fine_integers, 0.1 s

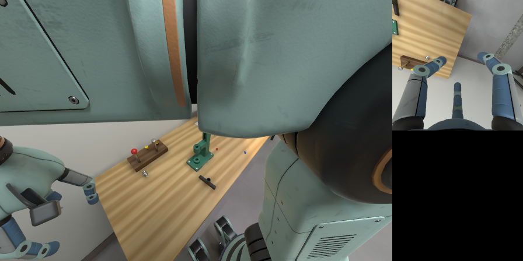R 255 308 370, 0 0 -100, 0 100 0, 76, tips 0 -34 153, 45 26 152, -45 26 152. Base. Head -35 42. Camera 52 162 640, 60 -43 -67, -58 -82 0
25463,30801,36979,1,31415,1,7645,0,-3427,15280,4530,2597,15198,-4529,2596,15199,0,0,0,-6180,7397

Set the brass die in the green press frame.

25464,30800,36979,1,31414,1,5269,0,-710,14321,3985,2300,15101,-3984,2299,15101,-14,5,1,-6164,7396
